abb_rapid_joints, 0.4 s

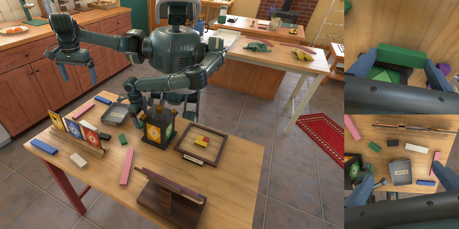R joints 123 57 -97 92 -71 110 -142, 440 -320 1121, 0 0 -100, 0 -100 0, 110. L joints 93 -14 -105 85 -86 85 -4, 338 -114 848, 5 19 -98, -98 21 -1, 88. Torso joints 344. Base. Camera 1040 135 1510, -76 -10 -64, -16 99 3
T_ROB_R: MoveAbsJ [123.1,56.7,-96.7,92.2,-70.5,110.2,-142.0], vmax, fine, tool0;
T_ROB_R: g_MoveTo 110.0;
T_ROB_L: MoveAbsJ [93.4,-13.8,-105.3,84.9,-86.3,85.3,-4.3], vmax, fine, tool0;
T_ROB_L: g_MoveTo 88.2;
Set_torso [344.3];
Set_base [0.0,0.0,0.0];

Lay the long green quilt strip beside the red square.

T_ROB_L: MoveAbsJ [102.5,-11.5,-95.6,86.2,-78.3,94.2,-5.7], vmax, fine, tool0;
T_ROB_L: g_MoveTo 78.2;
